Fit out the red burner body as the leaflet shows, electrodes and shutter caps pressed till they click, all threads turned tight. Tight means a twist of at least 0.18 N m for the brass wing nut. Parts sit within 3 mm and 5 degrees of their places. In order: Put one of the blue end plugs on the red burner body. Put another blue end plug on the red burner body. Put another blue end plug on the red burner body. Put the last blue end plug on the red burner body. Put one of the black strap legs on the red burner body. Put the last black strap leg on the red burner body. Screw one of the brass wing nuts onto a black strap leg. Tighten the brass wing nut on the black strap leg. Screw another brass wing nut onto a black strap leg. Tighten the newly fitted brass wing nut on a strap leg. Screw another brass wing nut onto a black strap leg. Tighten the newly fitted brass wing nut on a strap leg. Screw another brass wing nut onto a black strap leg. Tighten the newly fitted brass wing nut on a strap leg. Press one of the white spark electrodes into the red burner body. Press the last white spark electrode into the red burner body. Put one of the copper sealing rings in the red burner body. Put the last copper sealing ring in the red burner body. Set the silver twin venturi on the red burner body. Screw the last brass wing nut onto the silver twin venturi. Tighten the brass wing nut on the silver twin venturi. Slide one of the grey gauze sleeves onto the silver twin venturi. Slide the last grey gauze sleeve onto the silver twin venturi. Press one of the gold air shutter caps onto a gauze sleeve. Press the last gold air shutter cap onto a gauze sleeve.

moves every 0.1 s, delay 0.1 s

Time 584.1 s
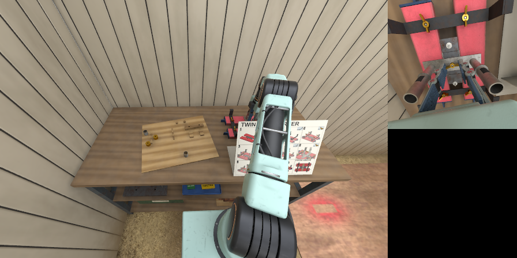C549 R594667409500600500493500400035e561563336 E498548

R501500500500555499500
R501500500500554499500
R501500500500554500500
R501500500500554500500
R501500500499554500500
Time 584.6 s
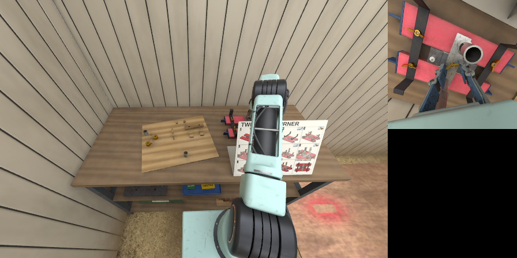C549 R594667409499600500415499447035e557563337 E498548

R501500500499551500500
R501500500500544500500
R501500499500531500500
R501500500500515500500
hold
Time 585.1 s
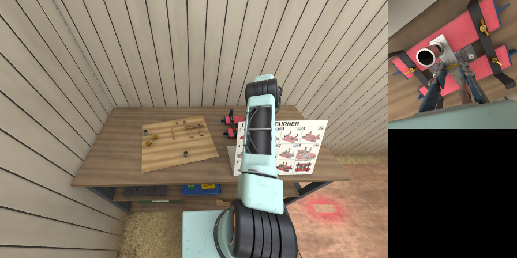C549 R594667409499600500405499530035e553565338 E498548

hold
R501500500500500500510
R501500500500500500508
R500500499
hold
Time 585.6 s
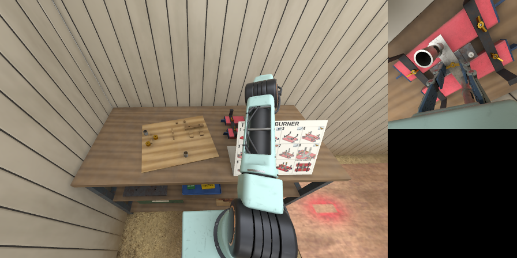C549 R594667409499600500405499532043e553565339 E498548

R499500500500497500500
R499500500500486500500
R500500500500473500500
R500500500500462500500
R500500500500456500500
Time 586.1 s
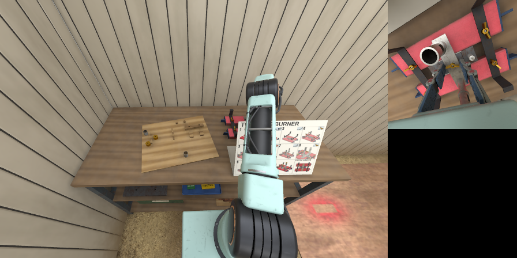C549 R594667409499600500400499503043e554564338 E498548

R500500500500453500500
R500500500500454500500
R500500500500454500500
R500500500500454500500
R500500500500459500500
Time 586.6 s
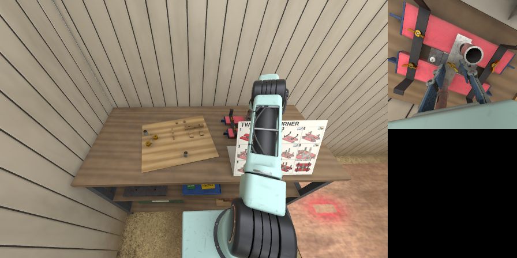C549 R594667409500600499428500431043e557563337 E498548

R500500500500466500500
R500500500500481500500
R500500500500494500460
R500500500500500500460
R500500500500500500460
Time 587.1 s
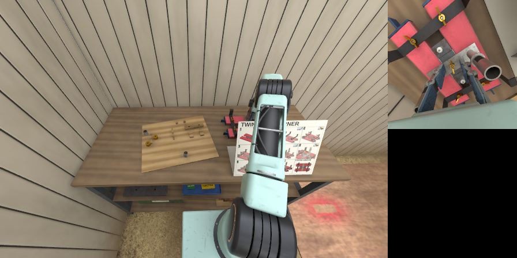C549 R594667409501600500469500405040e559562336 E498548

R500500500500500500464e505500499
Re505500499
hold
hold
hold
